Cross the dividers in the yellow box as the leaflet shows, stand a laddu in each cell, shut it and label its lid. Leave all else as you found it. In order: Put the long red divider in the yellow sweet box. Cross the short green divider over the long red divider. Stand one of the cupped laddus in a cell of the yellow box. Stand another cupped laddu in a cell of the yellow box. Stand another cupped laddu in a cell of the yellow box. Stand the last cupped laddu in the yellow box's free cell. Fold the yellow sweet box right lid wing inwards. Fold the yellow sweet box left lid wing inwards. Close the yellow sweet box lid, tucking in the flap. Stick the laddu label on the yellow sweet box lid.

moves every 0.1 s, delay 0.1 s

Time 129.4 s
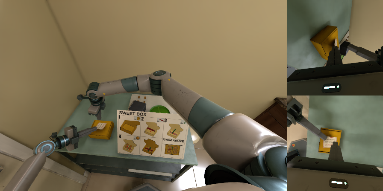C544 R422658356480598502510500600000e520575350 L418667344556548567504417556000e374636213

R495534500 L501501499
R498527500
R500522499 L501499499
R501518500
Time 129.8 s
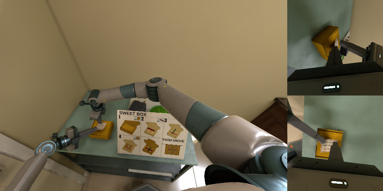C544 R420669356480598502510500600000e517582347 L418668344556548567504417556000e374636213

R501512499
hold
hold
L501499499500500500511
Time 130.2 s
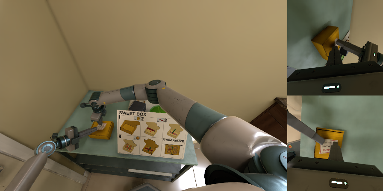C544 R420673356480598502510500600000e516585346 L418668344556548568504417556000e374636213

hold
hold
hold
L501498499
